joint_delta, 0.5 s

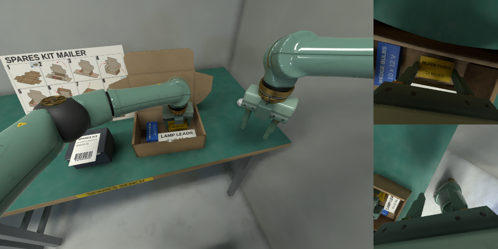R joints 120 44 -109 111 130 -97 128, 473 -199 963, 0 0 -100, -58 -82 0, 55. L joints 90 7 -95 62 95 -88 96, 624 39 822, 25 5 -97, 17 -98 -1, 79. Torso joints 265. Base. Head 0 47. Camera 176 0 1299, 68 0 -73, 0 -100 0

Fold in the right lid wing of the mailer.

L500500500500500500500511 B500500500 E500500
